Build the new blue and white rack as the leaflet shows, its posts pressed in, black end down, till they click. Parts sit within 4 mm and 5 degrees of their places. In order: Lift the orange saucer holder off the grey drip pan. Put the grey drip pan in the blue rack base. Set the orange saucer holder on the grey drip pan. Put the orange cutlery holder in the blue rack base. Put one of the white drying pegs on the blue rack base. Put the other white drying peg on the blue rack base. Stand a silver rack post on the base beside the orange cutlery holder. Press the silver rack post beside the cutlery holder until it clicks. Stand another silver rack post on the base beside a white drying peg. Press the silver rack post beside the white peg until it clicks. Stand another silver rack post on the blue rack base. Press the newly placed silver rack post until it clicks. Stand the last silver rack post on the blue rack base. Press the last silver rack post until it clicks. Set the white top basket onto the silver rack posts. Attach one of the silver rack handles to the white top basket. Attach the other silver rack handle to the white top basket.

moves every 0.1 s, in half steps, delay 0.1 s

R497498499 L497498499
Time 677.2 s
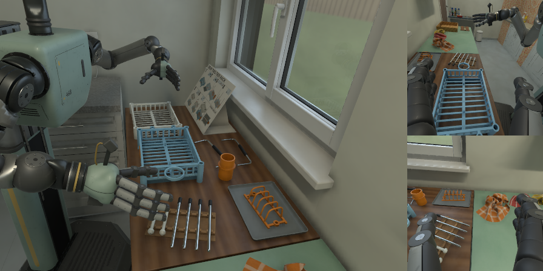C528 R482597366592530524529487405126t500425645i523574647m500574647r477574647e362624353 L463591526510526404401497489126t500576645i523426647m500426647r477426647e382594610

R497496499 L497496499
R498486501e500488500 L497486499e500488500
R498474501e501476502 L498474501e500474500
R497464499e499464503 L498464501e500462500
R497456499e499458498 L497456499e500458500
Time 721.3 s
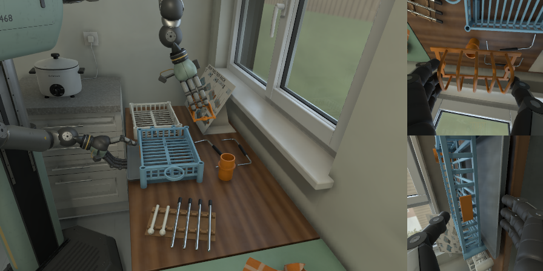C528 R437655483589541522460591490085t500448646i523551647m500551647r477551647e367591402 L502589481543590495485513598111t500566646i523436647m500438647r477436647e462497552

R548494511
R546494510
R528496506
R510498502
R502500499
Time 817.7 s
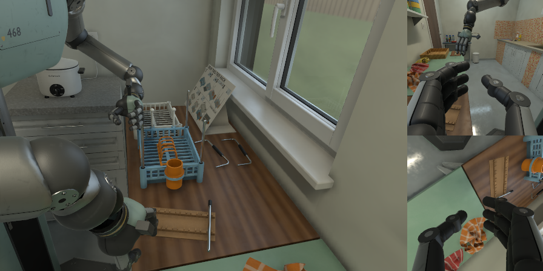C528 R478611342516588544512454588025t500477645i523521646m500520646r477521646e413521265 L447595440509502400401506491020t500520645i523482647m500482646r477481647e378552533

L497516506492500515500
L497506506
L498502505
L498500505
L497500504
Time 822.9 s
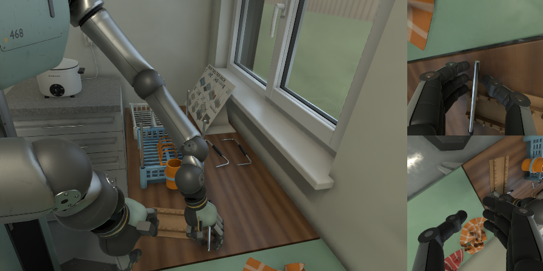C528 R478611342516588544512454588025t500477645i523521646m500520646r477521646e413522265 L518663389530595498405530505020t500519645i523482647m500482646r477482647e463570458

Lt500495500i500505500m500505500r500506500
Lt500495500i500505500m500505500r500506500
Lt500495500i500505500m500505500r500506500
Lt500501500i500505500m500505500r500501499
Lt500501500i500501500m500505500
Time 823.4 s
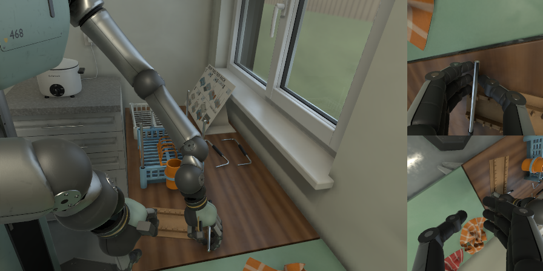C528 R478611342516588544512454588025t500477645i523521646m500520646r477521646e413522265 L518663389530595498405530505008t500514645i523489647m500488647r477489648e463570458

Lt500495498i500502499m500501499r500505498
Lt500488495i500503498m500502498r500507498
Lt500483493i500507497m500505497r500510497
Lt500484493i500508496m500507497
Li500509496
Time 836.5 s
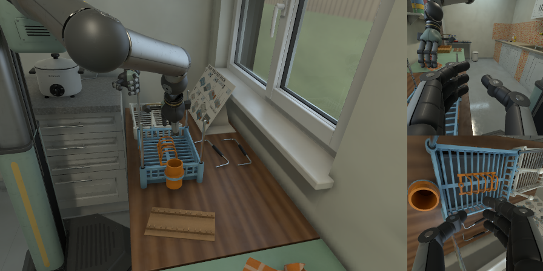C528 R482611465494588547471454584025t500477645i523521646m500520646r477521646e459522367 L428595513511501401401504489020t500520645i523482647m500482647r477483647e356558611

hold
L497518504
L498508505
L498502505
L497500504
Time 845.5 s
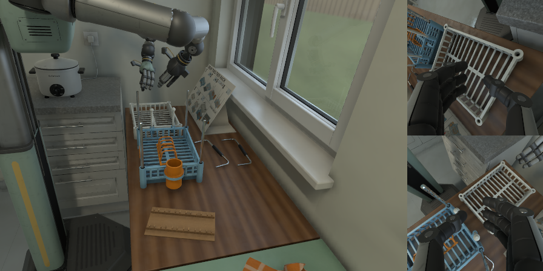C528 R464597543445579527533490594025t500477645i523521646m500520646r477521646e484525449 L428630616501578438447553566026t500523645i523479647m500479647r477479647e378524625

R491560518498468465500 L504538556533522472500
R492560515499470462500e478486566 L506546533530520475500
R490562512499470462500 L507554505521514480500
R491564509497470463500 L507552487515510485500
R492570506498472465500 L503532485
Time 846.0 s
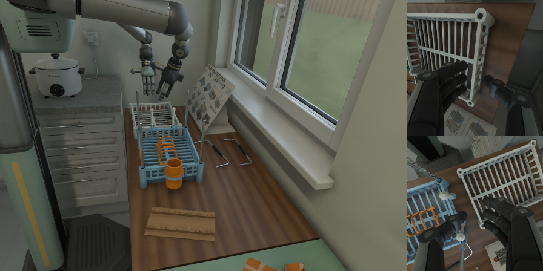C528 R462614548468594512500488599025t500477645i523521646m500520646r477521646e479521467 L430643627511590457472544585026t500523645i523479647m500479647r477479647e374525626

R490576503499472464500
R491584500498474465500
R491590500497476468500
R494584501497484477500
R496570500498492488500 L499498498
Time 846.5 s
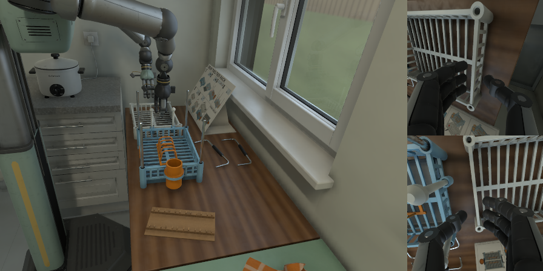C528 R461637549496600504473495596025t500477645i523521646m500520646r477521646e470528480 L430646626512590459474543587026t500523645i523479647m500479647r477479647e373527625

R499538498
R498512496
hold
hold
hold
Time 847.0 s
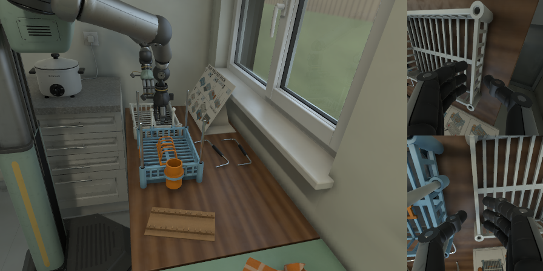C528 R461645549499600503471497596025t500477645i523521646m500520646r477521646e465533483 L431646626512590459474543587026t500523645i523479647m500479647r477479647e374527625

hold
R498496496
hold
L497496495
hold
hold
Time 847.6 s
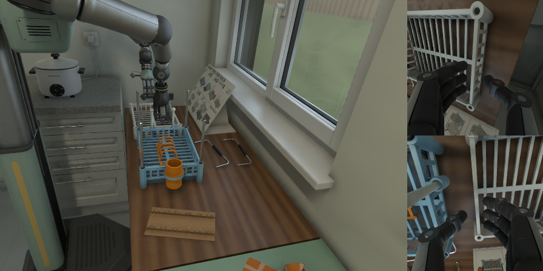C528 R460644549499600503471497596025t500477645i523521646m500520646r477521646e465533483 L430646626512590459474543586026t500523645i523479647m500479647r477479647e373527625

hold
R496512500 L499514489502500499500
R493528504e477530508 L499530480504498498500
R493536504e472538508 L500536478
R497534499e476534506 L502532481
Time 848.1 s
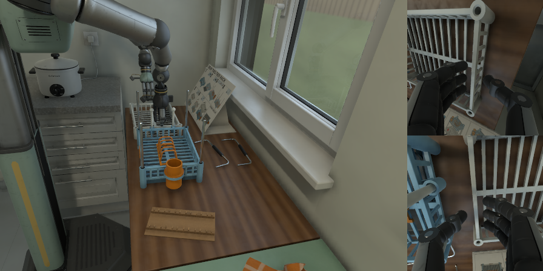C528 R460648550499600503471497596025t500477645i523521646m500520646r477521646e463536484 L430650624513591460473542587026t500523645i523479647m500479647r477479647e373529625

R499528498e480524508 L502526483e525516492
R499522498e481514507 L502518487
R499510498 L503508492
hold
R498498496
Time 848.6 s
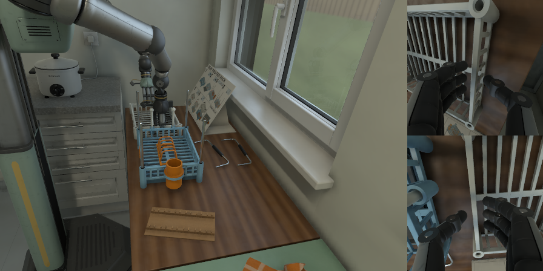C528 R460655550499600503471497596025t500477645i523521646m500520646r477521646e459542485 L431656621513591460473542587026t500523645i523479647m500479647r477479647e376532623

Rt500502500i500499500m500499500r500499500 Lt500498500i500502500m500503500r500502500
Rt500506500i500496500m500496500r500495500 Lt500495500i500505500m500506500r500505500
hold
Rt500506500i500496500m500496500r500495500 Lt500495500i500505500m500506500r500505500
Rt500506500i500496500m500496500r500495500 Lt500495500i500505500m500506500r500505500
Rt500506500i500496500m500496500r500495500 Lt500495500i500505500m500506500r500505500
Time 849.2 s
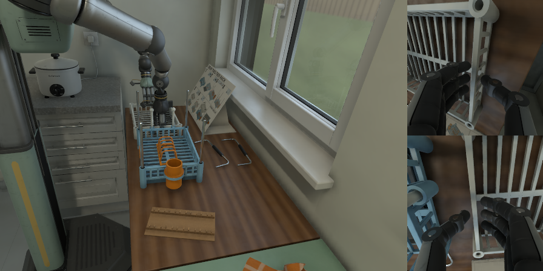C528 R460655550499600503471497596015t500483645i523517646m500516646r477516646e459542485 L431656621513591460473542587015t500518645i523484647m500485647r477484647e376532623

Rt500506500i500496500m500496500r500495500 Lt500495500i500505500m500506500r500505500
Rt500506500i500496500m500496500r500495500 Lt500495500i500505500m500502499r500506500
Rt500506500i500496500m500496500r500495500 Lt500495500i500505500r500506500
Rt500500499i500496500m500495500r500500499 Lt500499500i500501500m500503499r500501500
Rt500500499i500495500m500501500r500500499 Lt500492496i500504498m500507498r500504498
Rt500507497i500498499m500498499r500496498 Lt500484492i500508496m500511496r500508495
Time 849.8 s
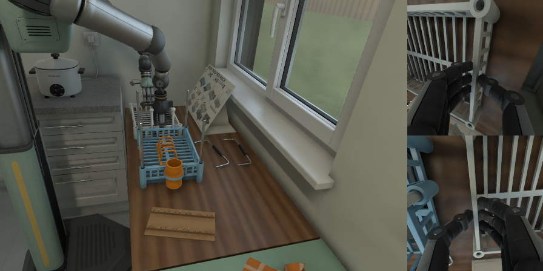C528 R460654550499600503471497596005t500489646i523512647m500512647r477511647e459542485 L431656621513591460473542587007t500513646i523489647m500489647r477489648e376532623

Rt500516494i500495498m500495498r500492498 Lt500479489i500511495m500514495r500512494
Rt500522489i500492496m500490496r500488496 Li500511495
Rt500522488i500490495m500489495r500487495 Li500511495m500513495
Rt500521489i500489495
Rt500520489
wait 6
R499466498 L498464496
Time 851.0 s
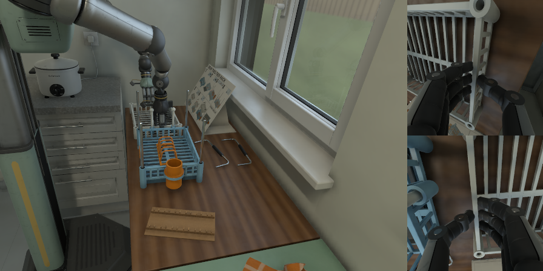C528 R460655550499600503471497596002t500491645i523511646m500511646r477511647e459542485 L431656621513591461473542587003t500511644i523490646m500490647r477490646e376532623

R502434499500498500500 L498432496500498500500
R507414501502494499500 L494412497500494500500
R513410502500492500500 L487406493500492500500
R520408508500488500500 L487404493500486500500
R526412511500482500500 L486410491500482500500
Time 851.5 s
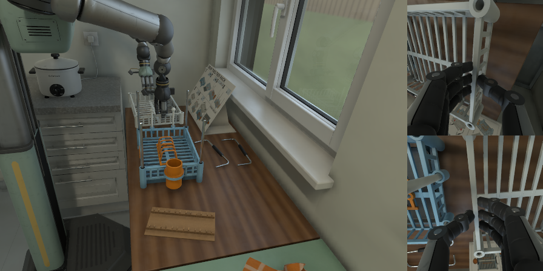C528 R462636551499600504466496594002t500491645i523511646m500511646r477511647e466532482 L430637620515591462469541586003t500511644i523490646m500491647r477490646e366522627

R534414514500480500500e509438509 L485414488500480500500
R539414514500478500500e506436511 L485414483499478498500
R542416512500476500500t500520490r500486494 L487416475499476498500
R546420510500474500500 L489418470500474500500
R549420508502474499500 L491418462499474498500
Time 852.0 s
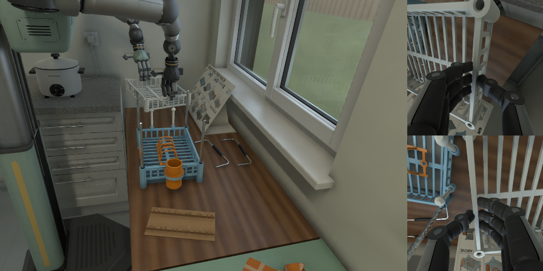C528 R472614555499600504448496585002t500491645i523511646m500511646r477511647e470516483 L427614617523591467452540578003t500511644i523490646m500491647r477490646e347512627

R552422505502472499500 L495420455499474498500
R553424497499472498500 L501424445497474499500
R554430490499474498500 L506430438498474501500
R552434480502478499500 L512434433500478500500
R548442466502482499500 L517440428500482500500
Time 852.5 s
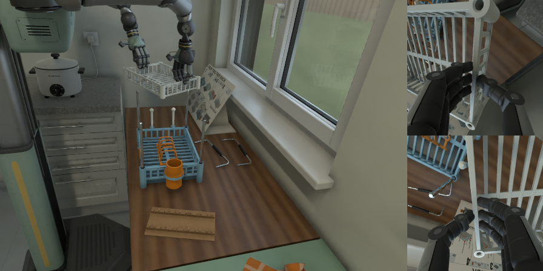C528 R487594556498600504428496569002t500491645i523511646m500511646r477511647e471503483 L427594603531591474434540564003t500511644i523490646m500491647r477490646e334507624

R545448452500486500500e516450469 L522446421499486498500
R541454440500492500500e519446459 L525454417499490498500
R535460428500496500500 L526460419
R527466418500500500500 L528464420498500501500
R522472412500506500500e530472424 L530470424498506501500
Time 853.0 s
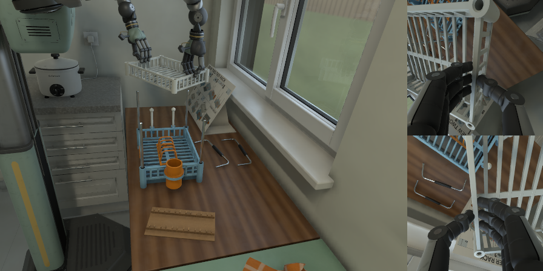C528 R498582541498600505421495562002t500491645i523511646m500511646r477511647e477490471 L434582583534591477429541557003t500511644i523490646m500491647r477490646e340507626

R516478406498510501500e524466420 L529476426500510500500
R509482405498512501500e519472420 L528482432500512500500e576496508
R503486406498514501500e518484417 L526484437498514501500e575494506
R498488404498518501500e516492413 L525486440498516501500e573496502
R496490405500518500500e511494413 L526488441499518498500
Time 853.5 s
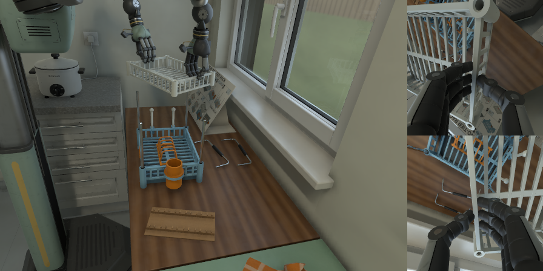C528 R501577517498600504428496569002t500491645i523511646m500511646r477511647e484483447 L442577565530591473434540564003t500511644i523490646m500491647r477490646e360507629

R491492405501520502500e506496416 L527490443499520498500
R487494405499522503500 L528492445500520500500
R483494407498522501500 L528494445500522500500
R481494406498522501500e489490418 L528496445497524499500
R477498408498524501500e483482423 L529498447497524499500
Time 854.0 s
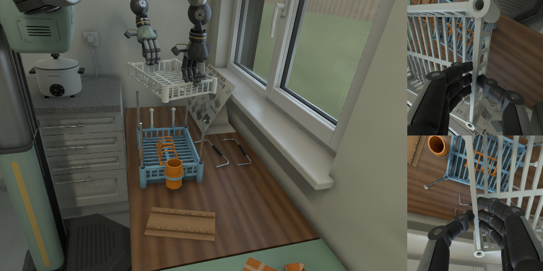C528 R499576492499600504443496582002t500491645i523511646m500511646r477511647e485482422 L449576551524591468448540575003t500511644i523490646m500491647r477490646e379506627

R473498408498526501500e480490418 L527500448499524498500
R469500410498526501500e479504416 L529502447499526498500
R466502414498526501500t500519490i500490496m500490496r500485493e477512422 L530504449498528501500
R463506416498528501500e474516423 L531506450498528501500
R464512426500526500500e473518431 L528512454499526498500
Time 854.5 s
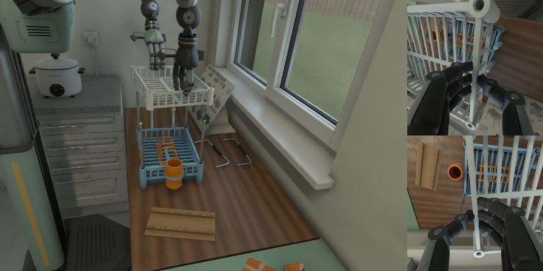C528 R491576468499600504464496593002t500491645i523511646m500511646r477510647e478481399 L457577537515591462467541585003t500511644i523490646m500491647r477490646e397507621

R471526448500520500500e483522455 L518526466499518498500
R481534472498512501500e497522481 L509534482499510498500
R489524492e504514500 L502524495
Re504504503 L499508503
hold
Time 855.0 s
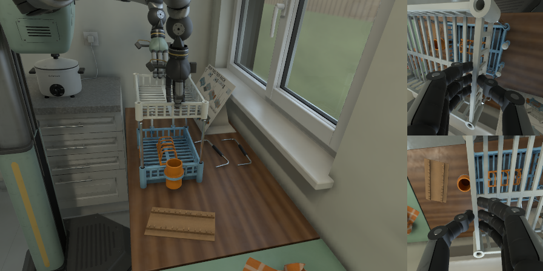C528 R486583458499600503476497597002t500491645i523511646m500511646r477510646e474486388 L462584530511591460478541588003t500511644i523490646m500491647r477490646e407511616

hold
L496496497
hold
R500502500 L500502500
R502508504 L500510504499500498500
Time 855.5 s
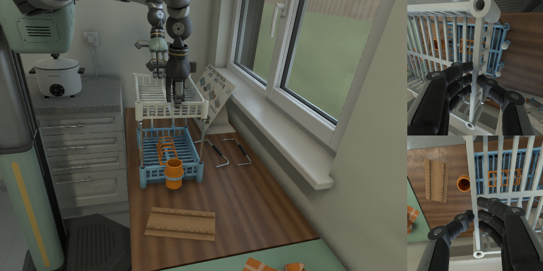C528 R486583458499600503476497597002t500491645i523511646m500511646r477510646e474486388 L461584531511591460478542588003t500511644i523490646m500491647r477490646e407511616

R501512506501500497500 L500516504
R499512503 L499514503
R497512499 L497512499
R497514499 L496512497
R496516500 L497516499
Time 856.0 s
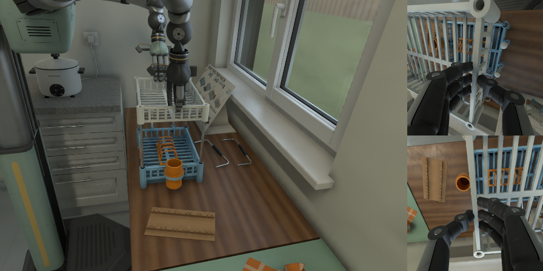C528 R487586459501600503476497597002t500491645i523511646m500511646r477510646e475488389 L462588531511591460478542588003t500511644i523490646m500491647r477490646e407513616

R496518502 L498518501
R498518501 L497518499
R498516501 L497516499
R497510499 L497510499
R497504499 L497504499
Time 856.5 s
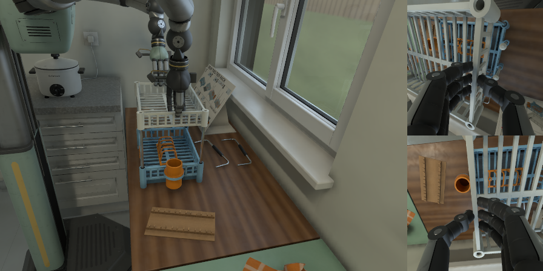C528 R487592459500600503476497597002t500491645i523511646m500511646r477510646e476490389 L462593531511591460478542588003t500511644i523490646m500491647r477490646e406516616

hold
hold
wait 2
L497500499t500482491m500513494
L496500502
L496500502
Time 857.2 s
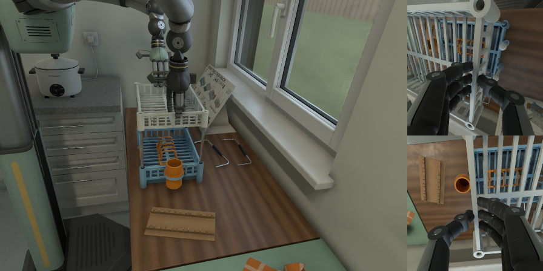C528 R487592459501600503476497597002t500491645i523511646m500511646r477510646e477491389 L462593531511591460478542588003t500511644i523490646m500491647r477490646e406516616

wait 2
R497500499t500510496i500495498m500495498r500492497 Lt500490496i500506498m500507497r500506498
Rt500499500i500499500m500499500r500499500 Lt500501500i500501500m500501500r500501500
Ri500501500m500501500r500501500 Li500499500m500499500r500499500
Lt500501500
Rt500500499i500501500m500501500r500501500 Li500499499m500499499r500499499
Rt500499500i500501500m500501500r500501500 Lt500501500
Rt500495500i500505500m500505500r500505500 L497500499t500505500i500495500m500495500r500495500
Rt500488500i500510500m500510500r500509500 Lt500510500i500491500m500490500r500491500
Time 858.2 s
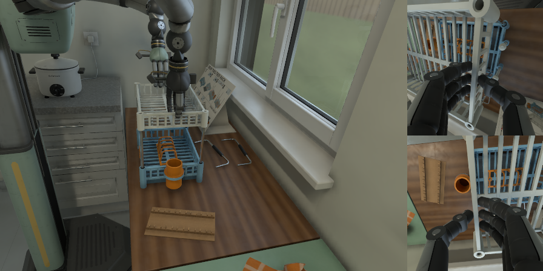C528 R487592459501600504476497597007t500488645i523513646m500513647r477513647e477491390 L462594531511591460478542588008t500514645i523488646m500488647r477488646e406516616

Rt500489500 Lm500491500r500492500
Rt500493500i500505500m500505500r500505500 Lt500505500i500495500m500495500r500495500
Ri500501500m500501500r500501500
Ri500498500m500499500
hold
Ri500499500m500499500
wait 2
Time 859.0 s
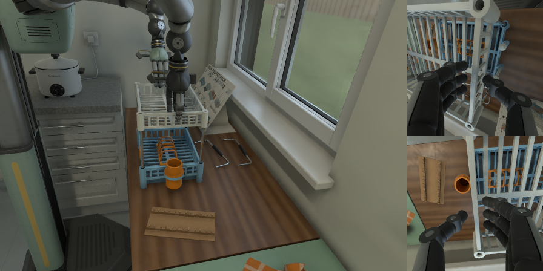C528 R487592459501600504476497597024t500478645i523520646m500520646r477520647e477491389 L462594531512591460478542588024t500522645i523480646m500480647r477480647e406516616

hold
hold
R496500502
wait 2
R498498501
hold
R497494499 L496496502
R497470499 L494478510
R498446501500502500500t500499500i500501500m500501500r500501500e492470497 L491458518500498500500t500501500i500499500r500499500e488470511
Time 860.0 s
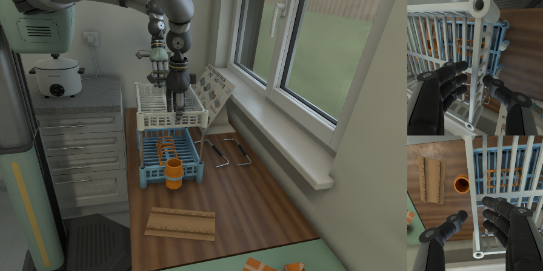C528 R487592459501600503476497597024t500478645i523520646m500520646r477520647e477491390 L462594532511591460478542588024t500522645i523480646m500480647r477480647e406516616

R502442508503514501500e492468502 L489450526503492501500
R508452520503528501500 L491456534505486504500
R520470551504544503500 L494480546506478508500m500499500
R528488576504552503500 L501504558509470509500
R529494582503546501500 L506530571510460511500
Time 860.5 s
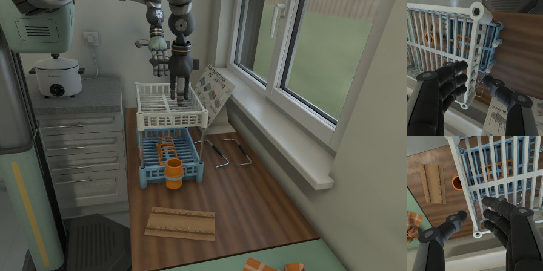C528 R489580464501600506496494600026t500477645i523521646m500521646r477521647e476485392 L460584540513592464468539587025t500522645i523479646m500480647r477479647e401509619

R524490569502532499500 L507546578510454511500
R511492539502516499500 L503554580510448511500
L502552578511446508500
L502548578510448506500
L502542578507454505500
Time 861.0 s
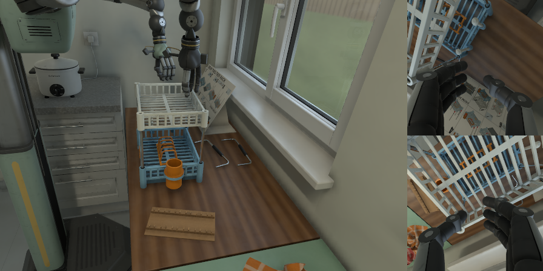C528 R495579479501600507521493598026t500477645i523521646m500521647r477521647e481484404 L462596561517596479431527567026t500523645i523479646m500479647r477479647e395513622

L504536572505464504500e481504507
Re500496504 L503528557503476501500
L500514534503488501500
L498502510
hold
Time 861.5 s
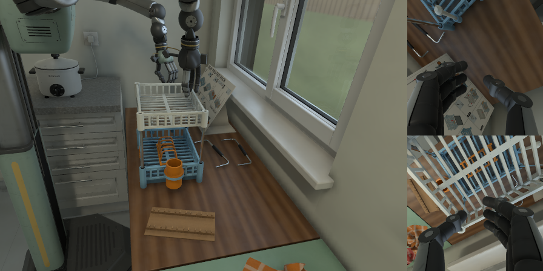C528 R495579478502600507521493598026t500477645i523521646m500521647r477521647e481483404 L463605578518598488413522545026t500523645i523479646m500479647r477479647e390514624

hold
hold
R497498499
L499498498
hold
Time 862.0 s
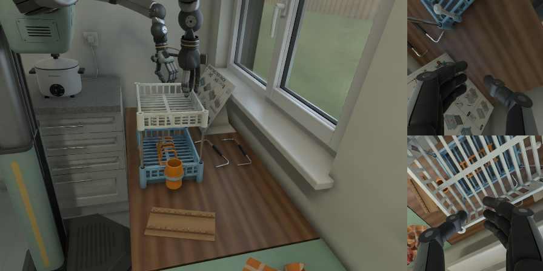C528 R495579478502600507521493598026t500477645i523521646m500521647r477521647e481484404 L463605578518598488413522545026t500523645i523479646m500479647r477479647e390514623

L498496496
hold
hold
hold
B503500502
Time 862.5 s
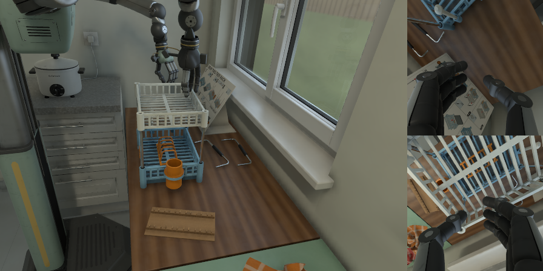C528 R494579478502600507520493598026t500477645i523521646m500521647r477521647e481484404 L463604577518598488413522545026t500523645i523479646m500479647r477479647e390514623

B511499506
L500500500 B523497511
L505502502500500500500 B534496516
B541495519
B544495520
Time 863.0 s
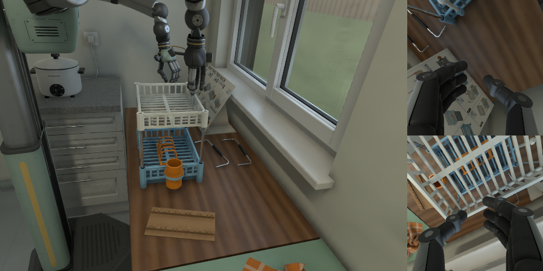C528 R502578484502600507517492598026t500477645i523521646m500521646r477521647e492484410 L468604582519598489412522543026t500523645i523479646m500479647r477479647e395515626

B542495519
B535496517
R487492496501500497500 B525497513
B513499507
hold
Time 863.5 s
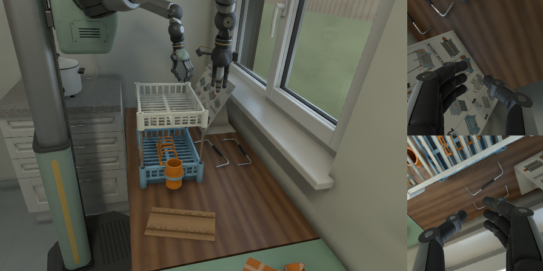C528 R523579499501600507511493599026t500477645i523521646m500521647r477521647e516483423 L483605594519598490409521537026t500523645i523479646m500479647r477479647e404514633

hold
hold
hold
hold
hold
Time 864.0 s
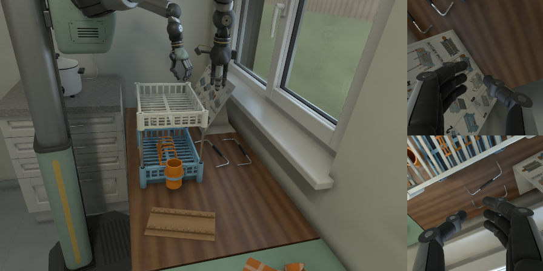C528 R522578499502600508511492599026t500477645i523521646m500521646r477521647e517483424 L481604594520598490410522537026t500523645i523479646m500479647r477479647e405514633

hold
hold
hold
R499532507500508500500
R503568519500516500500
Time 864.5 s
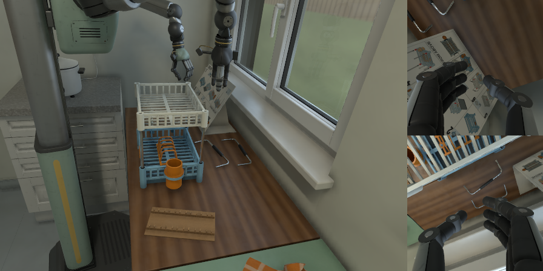C528 R523579499501600507511492599026t500477645i523521646m500521647r477521647e517483424 L482604595519598490409522536026t500523645i523479646m500479647r477479647e405514633

R505592527500522500500
R505600531499528498500e516554561
R502604530496534497500
R503600532496536497500
R506602533498540496500
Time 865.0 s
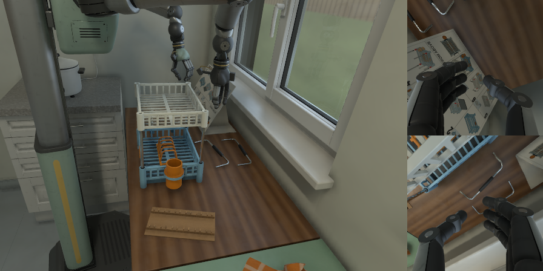C528 R524602507503600505533494594026t500477645i523521646m500521646r477521647e521497437 L483605595519598490409522536026t500523645i523479646m500479647r477479647e405514633

R510604533498546496500
R515602533503556496500e493578560
R515600533506562495500e488576551
R512602528509562495500e484584538
R507600519510554497500e481584524
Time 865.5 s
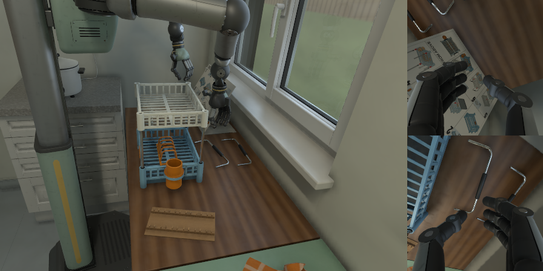C528 R528631516507600502572494569026t500477645i523521646m500521646r477521647e521517453 L482604595519598490409522536026t500523645i523479646m500479647r477479647e405514633

R506592511510536497500e480570522
R505576504506518499500
R503544501
R502514499502502499500
hold
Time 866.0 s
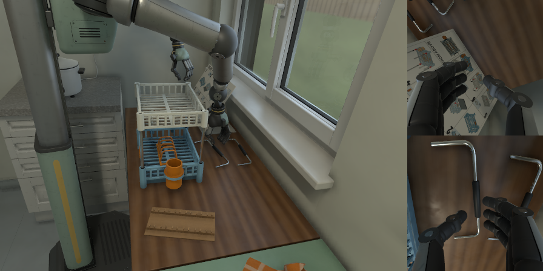C528 R529653519509600505589490545026t500477645i523521646m500521646r477521647e516534458 L482604595519598490409522536026t500523645i523479646m500479647r477479647e405514633

R499496498
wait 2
R501498497
R500498496
R500498496
hold
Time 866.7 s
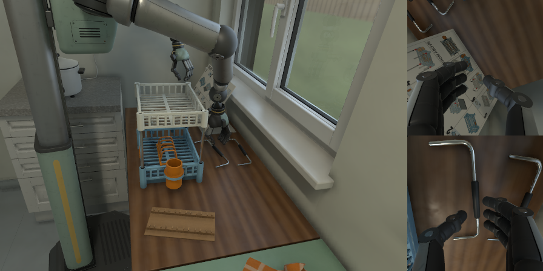C528 R530653519509599505589490545026t500477645i523521646m500521646r477521647e516534458 L482604595519598490409522536026t500523645i523479646m500479647r477479647e405514633

hold
R503510501497500504500
R507524505494500510500
R506530508493500513500
R505530506492500511500
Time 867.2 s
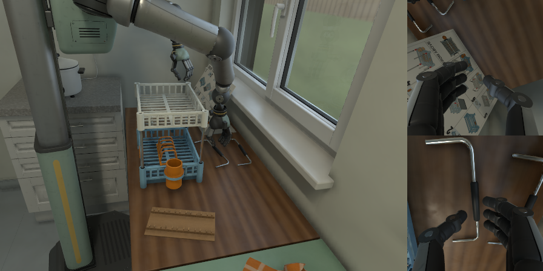C528 R531656520504600502589495545026t500477645i523521646m500521646r477521647e515536461 L482604595519598490409522536026t500523645i523479646m500479647r477479647e405514633

R504532503
R500532500 L498498496
R498528496500500500500
R498520496
R500510496
